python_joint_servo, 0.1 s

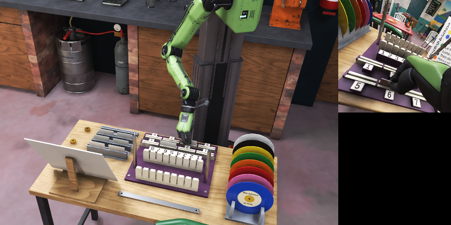R joints -18 26 100 -50 59, 387 -343 824, 10 13 -99, 76 -65 -1, 0, tips 14 39 124, 23 49 125, 6 52 124, -10 44 55. Torso joints 844. Base. Camera 1568 -836 1956, -76 25 -60, 28 96 4
arm.servo_j([-0.319, 0.457, 1.742, -0.878, 1.031])
arm.gripper.move(0.000)
arm.move_thumb(0.014, 0.039, 0.124)
arm.move_index(0.023, 0.049, 0.125)
arm.move_middle(0.006, 0.052, 0.124)
arm.move_ring(-0.010, 0.044, 0.055)
torso.move(0.844)
base.move(0.000, 0.000, 0.000)

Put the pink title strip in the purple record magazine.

arm.servo_j([-0.319, 0.456, 1.735, -0.870, 1.028])
arm.move_thumb(0.017, 0.058, 0.116)
arm.move_index(0.022, 0.045, 0.123)
arm.move_middle(0.005, 0.045, 0.121)
